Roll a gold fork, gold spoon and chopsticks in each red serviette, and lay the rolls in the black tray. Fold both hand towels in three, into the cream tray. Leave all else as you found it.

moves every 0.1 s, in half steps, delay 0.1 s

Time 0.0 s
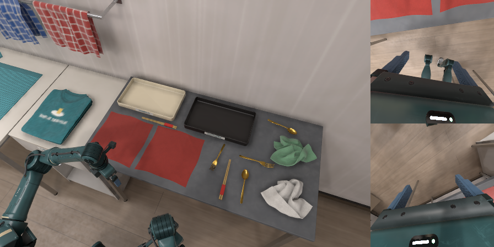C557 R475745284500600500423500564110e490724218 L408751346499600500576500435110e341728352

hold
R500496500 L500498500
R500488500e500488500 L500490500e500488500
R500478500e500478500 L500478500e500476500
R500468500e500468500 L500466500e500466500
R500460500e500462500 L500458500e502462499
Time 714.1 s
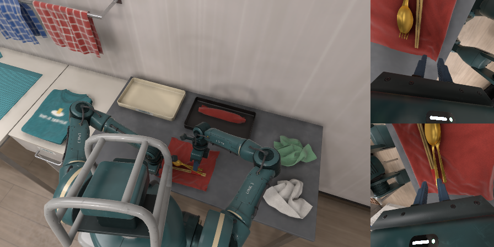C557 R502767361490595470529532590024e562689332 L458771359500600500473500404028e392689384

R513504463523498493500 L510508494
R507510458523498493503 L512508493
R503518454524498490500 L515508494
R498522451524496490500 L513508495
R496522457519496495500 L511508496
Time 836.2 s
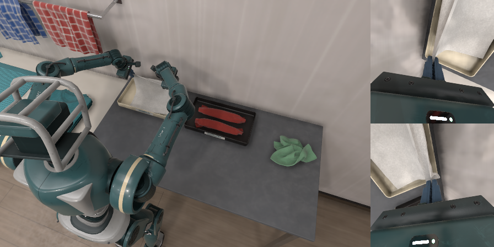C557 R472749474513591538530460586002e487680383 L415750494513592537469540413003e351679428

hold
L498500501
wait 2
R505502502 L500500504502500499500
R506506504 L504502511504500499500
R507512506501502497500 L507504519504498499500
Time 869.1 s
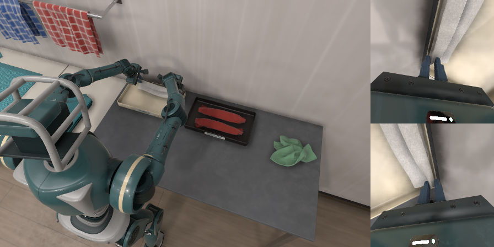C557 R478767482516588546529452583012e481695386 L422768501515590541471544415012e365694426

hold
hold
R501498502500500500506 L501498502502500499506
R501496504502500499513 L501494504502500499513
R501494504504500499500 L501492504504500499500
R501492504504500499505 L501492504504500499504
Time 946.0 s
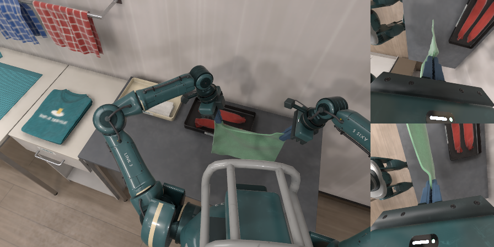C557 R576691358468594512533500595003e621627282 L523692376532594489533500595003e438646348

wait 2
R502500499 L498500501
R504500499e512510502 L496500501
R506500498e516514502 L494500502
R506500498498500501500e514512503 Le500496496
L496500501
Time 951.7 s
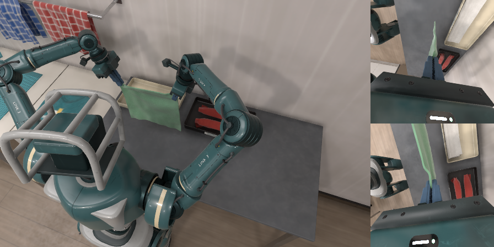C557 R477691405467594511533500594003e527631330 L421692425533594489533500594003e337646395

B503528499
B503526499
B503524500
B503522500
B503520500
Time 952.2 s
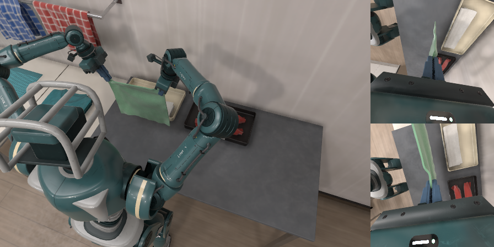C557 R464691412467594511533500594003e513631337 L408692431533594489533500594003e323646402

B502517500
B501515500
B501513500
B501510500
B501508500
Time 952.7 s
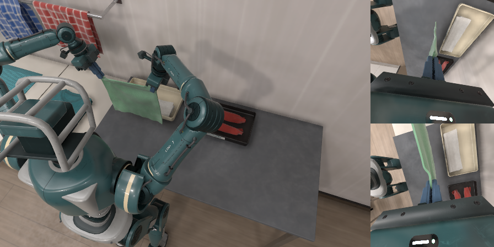C557 R455691416467594511533500594003e504631341 L399692435533594489533500594003e314646407

B501505500
B501503500
hold
hold
hold
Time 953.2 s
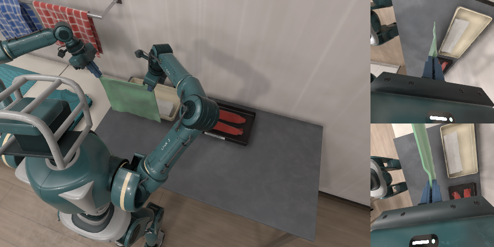C557 R453691417467594511533500594003e502631342 L397692437533594489533500594003e313646407

R500500500 L500500500500500500500
hold
hold
hold
hold
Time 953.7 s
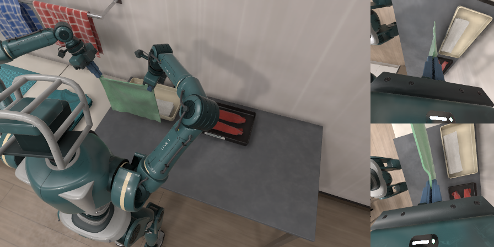C557 R453691417467594511533500594003e502631342 L398692437533594489533500594003e313646407

hold
hold
hold
hold
hold
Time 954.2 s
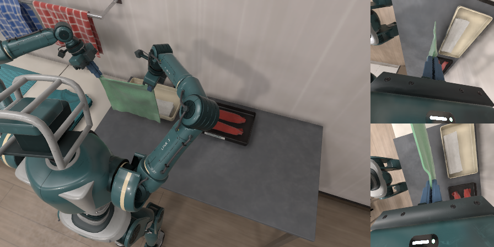C557 R453691417467594511533500594003e502631342 L398692437533594489533500594003e313646407

hold
hold
hold
hold
R500520511e508514514 L498518512503500501500
R501540523502498499500e515528528 L499540524
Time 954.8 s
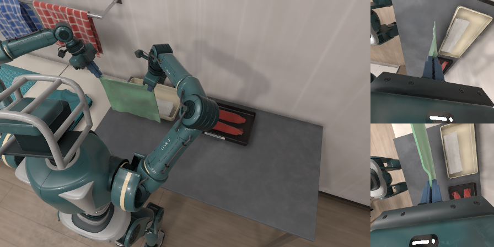C557 R453691417467594512533500594003e502631342 L398692437533594489533499594003e313646407

R502554533504498499500e519538538 L500554532503500501500
R502558538503500497500e513536538 L499558537504500500500
R503558535503500497500 L501558534
R504556533e504532533 L502558532
R507554528e512538530 L505556528
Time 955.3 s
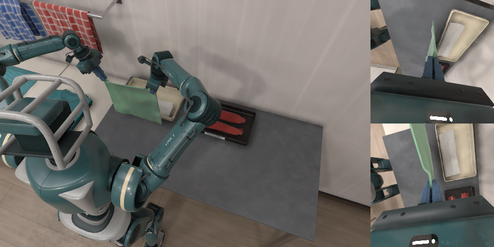C557 R453706426469594513532497595003e505640352 L398707445533594491533497594003e314651411

R509552522 L508552525503500501500
R511544522 L508544525
R509536522 L507536523
R510522526502500499500 L508522527502500499500
R514510529504500499500 L511508532504500499500
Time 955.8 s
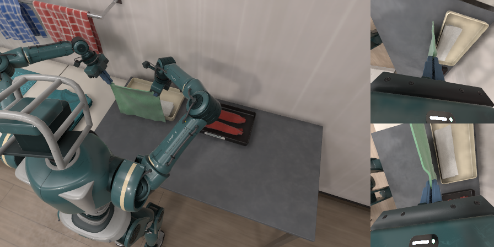C557 R455718432468594514532497595003e506648359 L400719451533594491533497594003e318656416

R516504535505500496500 L512502536506500500500
R515502539507500495500 L513502540508500499500
R516502541507500497500 L512502542507500497500e523500508
R516502541507500497500 L512502542509500496500
R515502539509500496500 L514502542510500498500
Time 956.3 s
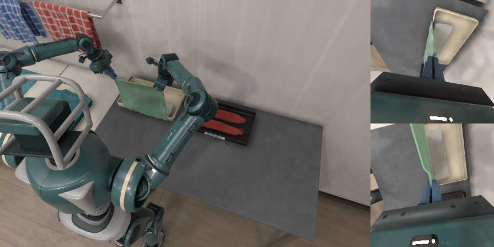C557 R459719443470593519533491594003e505651364 L403720462535593496533491594003e323658419

R515504539509500496500 L513504540510498498500
R517506538509500494500 L513504538510500498500
R516508537509500494500 L513508538508500499500
R514510535509500496500e489506515 L513510538507500497500
R513512534507500497500 L512512536509500496500
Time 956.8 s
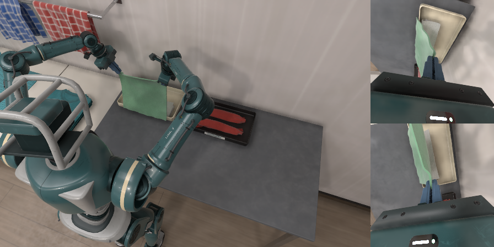C557 R462720453473593526532483593003e502655368 L407721472537593503533484593003e328660422

R514514531507500497500 L509512533510500498500
R512514530507500497500 L509514529508500499500
R512514525507500495500 L510514526507498497500
R511514522507500495500 L507514523507498497500
R507514519506500498500 L506514521508500499500
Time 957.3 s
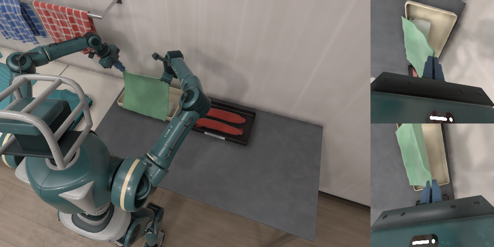C557 R465724460475591531531477592003e500658372 L410725480540591509532477592003e332663424

R507514517506500498500 L505514519506500500500
R508512516506500498500 L504512516504500500500
R507510512 L503510512504500499500
R505506507
L499502503
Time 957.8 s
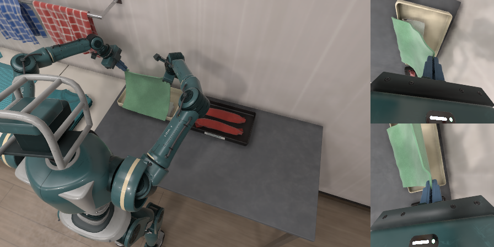C557 R466727464475590535531474591003e499661374 L411728483541590513532473591003e334666425

hold
hold
hold
hold
hold
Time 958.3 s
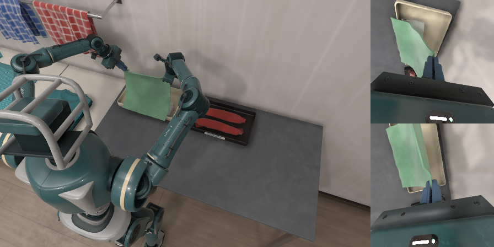C557 R466727464475590535531473591003e499662374 L411728484541590513532473591003e334666425

hold
R504506505503500497500 L502508506503500501500
R507514512 L505516513504500500500
R508520516504500499500 L507520517504500500500e514506503
R509522518506502498500 L505522517506500498500e510506503
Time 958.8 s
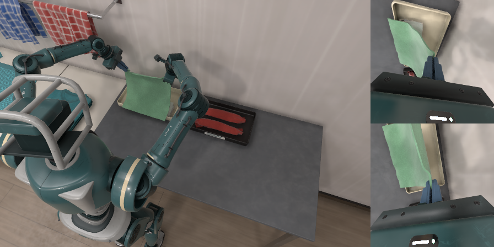C557 R467730467476590536531471591003e499664375 L412731486541590514532471590003e336668426

R509524518506502498500 L507522519506500498500
R510522520506500498500 L505522519506498500500
R510520520506500498500 L506520521506498500500
R509516518506500498500 L505516519506500498500
R509512518505500496500 L505512517506500498500
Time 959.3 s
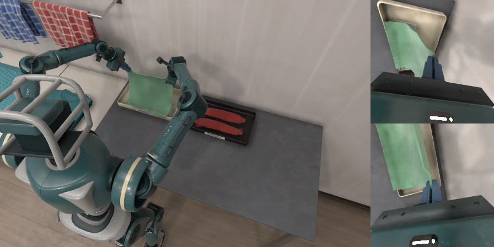C557 R469735471477589540531467589003e498668377 L414737490542589518531467589003e338671427

R508508520505500496500 L505508519
R507508519504500499500 L505506519504500500500
R509508518504500499500 L507506519506500500500
R509506518506500498500 L507504519
R507504519 L505504517504500499500
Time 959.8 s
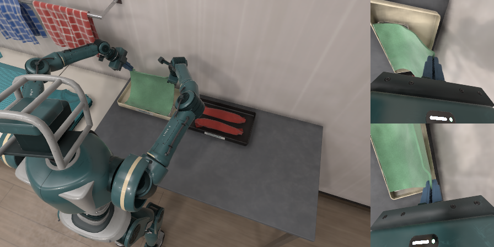C557 R471738476478587543530464588003e496672380 L415739495544587522531463588003e342674428

R506502515504500499500 L504504516504500499500
R504502511 L503502512
R505502507 L500500506
hold
hold
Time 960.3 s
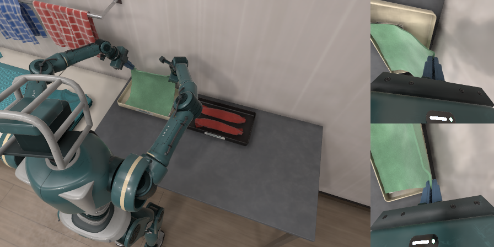C557 R472739479479587545530462587003e494675381 L416740498544587523531461587003e344677429

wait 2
R504498505503502497500 L500498506504498499500
R506498509 L503498512
R505498513506500498500 L503498514506500500500
R506498515506500498500 L505498513506500500500
R505498513506500498500 L503498512506500500500
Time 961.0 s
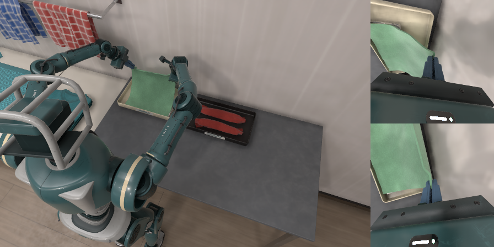C557 R473738481480585548530459586003e493675382 L417739500545585526530458586003e345677429

R504498511 L503498512
L501500508504500499500
R503500501501500497500 L499500503502500499500
R502500499
hold
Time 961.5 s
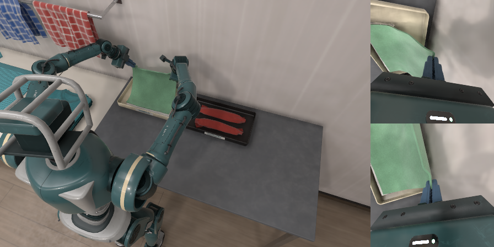C557 R473738483481585550529457585003e492676383 L418739502546584527530456585003e346678429

R502500499500500500500
hold
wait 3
R503514501 L501514502
R503526501502500499500 L501526502
R501536502 L499536503502500499500
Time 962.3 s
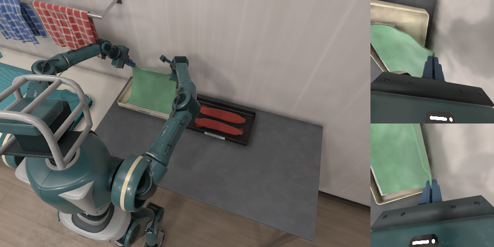C557 R473740483481585550529456585003e492678383 L418741502546584527530456585003e346680429

R503538501 L499536503504500499500
R500540500502500499500 L499540503e504514500
R503538501 L501538502503498501500
R502538499 L501538502
R502534499 L498536501
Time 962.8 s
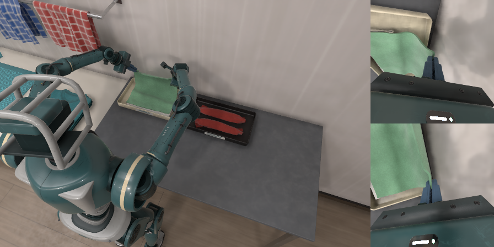C557 R473749484481584551529455585003e492682383 L418750502546584529529455584003e347683429

R500532500 L498530501
R499530498 L497530499
R501528497 L497530499
R501528497 L497528499
R499528496 L497526499
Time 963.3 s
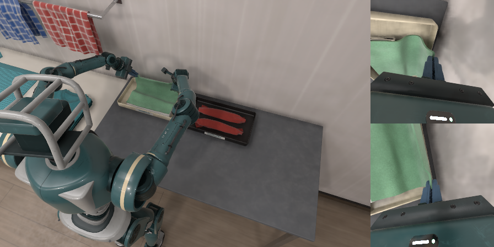C557 R473758483481584551529455585003e491689384 L418760502546584529529455584003e348689430

R498526494 L497528497
R499526492499500498500 L495526493498500501500
R499526492497500499500 L497524493
R499522492 L495522493
R499518492 L496516495
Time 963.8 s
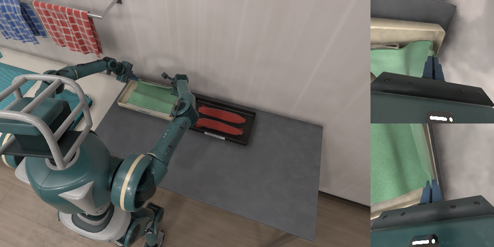C557 R473766482481584550529456585003e491692384 L417767500546584528530456585003e348693429

L497508497
hold
hold
hold
hold
R500506496498502501500e496492501 L497506497499500503500
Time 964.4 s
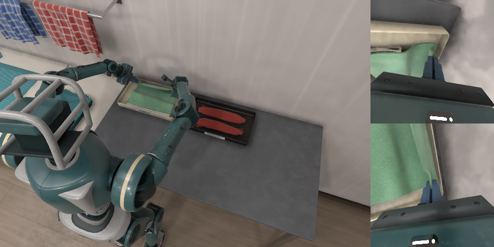C557 R473767481481584550529456585003e491692384 L417768499546584528529456585003e348694429

R499512492e500496500 L495512493497500503500
R497516488498500501500e504500499 L496516489496500501500
R497516486496500501500e505502496 L495516487
R497516486496500500500 L493516488498500501500
R497516486 L494516490497500503500
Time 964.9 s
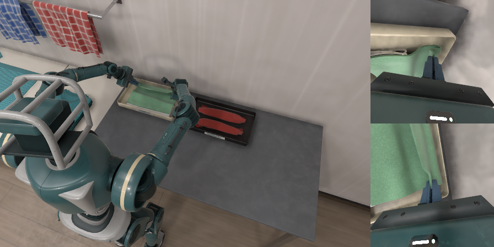C557 R472771478480586548530459586003e492692384 L416772496546585525530458586003e347695429

R497514488498500501500 L496514489
R497510488498500501500 L496510489498498501500
R497508488498500501500 L494508491
R498508490 L494506491498500501500e498492501
R499506492497500499500 L496508491
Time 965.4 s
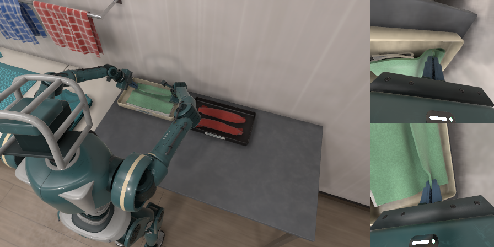C557 R471774475479586546530460587003e493692383 L415775494545586524530460587003e346695429

R499506492 L497506493
hold
hold
hold
R502498499500502500514 L498498501500500500514
R501498497500502500509 L498498501500500500509
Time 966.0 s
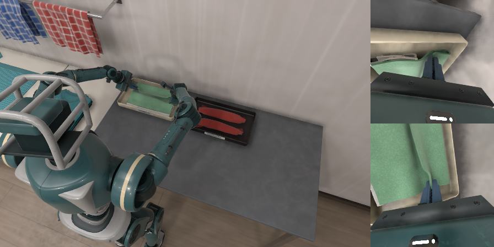C557 R470775474480587546530461587003e493692383 L415776492545586524530461587003e345694429

R501496497500500500500 L499498498
R497494497500500500504 L501496497501500502504
R497494497 L501496497
R496496495500500500505 L500494496500500500503
R497496493e510498494 L498492494498500501500
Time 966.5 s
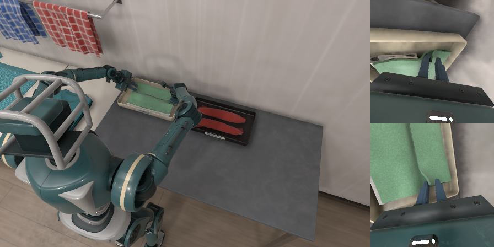C557 R470774473480587546530461587016e494690383 L414775492544587524530461587016e345693429

R496492491498500501500e510494494 L496492491
R495490487496500500500e507490497 L497490486497498503500
R493488483495500498504e509488496 L495488483495498504503
R493486481493502498500e510488494 L495486481495498504500
R492486480491502499500 L492488480496498506500
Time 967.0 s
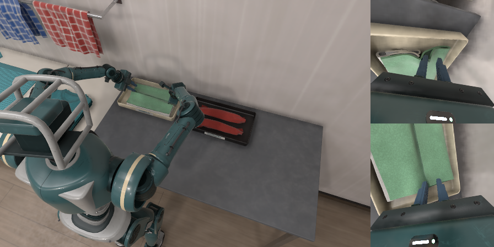C557 R469771469481588543530463588022e497687381 L413772489542588522530464588022e343688429

R493486477490502497500 L490486476495498510500e492484501
R492484473487502494500e503482497 L489484472492498514500e487488499
R487482466482504492500e497476499 L489482466489498517500
R485480463479504491503e491472504 L489482461489496521503
R485480463479504489500e489476504 L489480461490496523500e506478498
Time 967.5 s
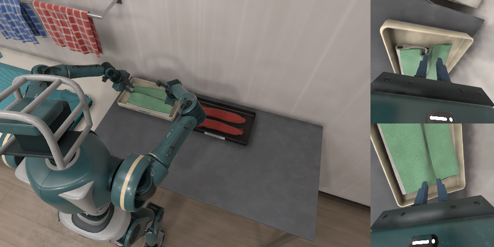C557 R467767463485593534531472591022e497682380 L411768482532593517532472591022e341683429

R488482464479504489500e489484504 L487482462491496521500e503490501
R488484470481504490500e489488504 L486486469492496518500e504490500
R490486476486504492500 L491486478493498516500e510484498
R494494485491502495500 L497492486
L500498494499498503500
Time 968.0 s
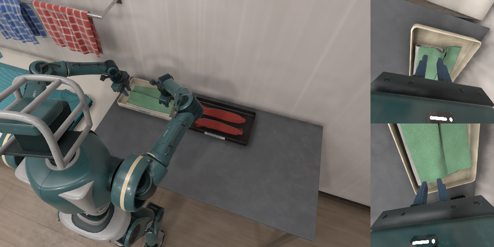C557 R463762454495598517532485593025e495677381 L408763473514598511533485593025e343678429

hold
hold
hold
hold
L509506529509500501492
L517512555517500500500
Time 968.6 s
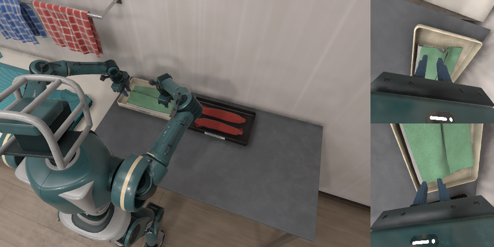C557 R463762453496599516532486594025e494677382 L408764475513598513532483593019e344678429

L522518567522500500492
L519520565523498499500
L517524555521498498495
L516528545517498500500
L511532534513498501497
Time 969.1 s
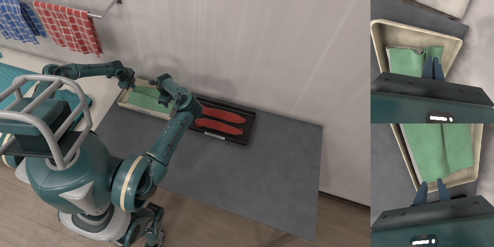C557 R463762453496599516532486594025e494677382 L413770490513594531531467589003e354686429

L507532523511498500500
L503526512
L501522504
L501518502502500499500
L500514500
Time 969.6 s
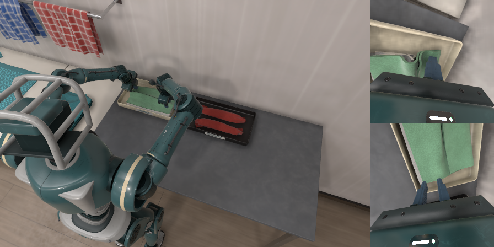C557 R463762453496599516532486594025e494677382 L414776493512593535530463588000e357691429

L500512500
L500510500
hold
L500502500
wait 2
L501502504
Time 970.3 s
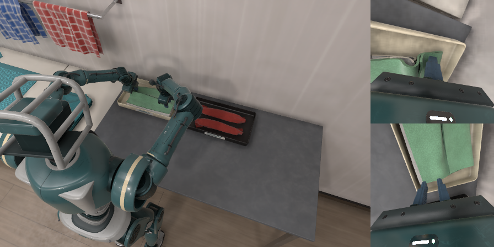C557 R463762453496599516532486594025e494677382 L414779493512593536530462588000e358693429

L504502505
L505500507
L506500509
L506502510
L506502509
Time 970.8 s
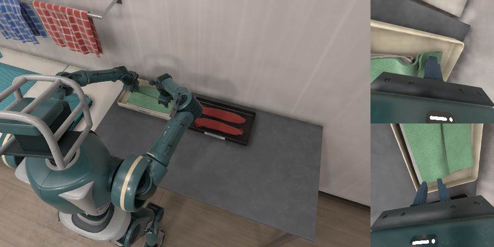C557 R463762453496599516532486594025e494677382 L415779495512593535530462588000e360694429

L505502507
L503502507
hold
L501500502
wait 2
L501502504
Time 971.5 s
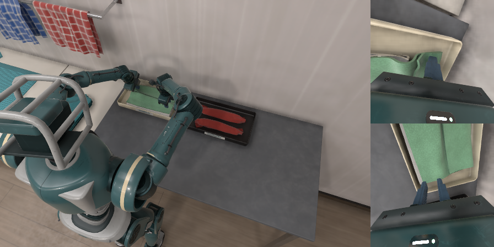C557 R463762453496599516532486594025e494677382 L416779497512593535530462588000e362696428

L506502509
L506500510
L506500510
L506502510
L506502509
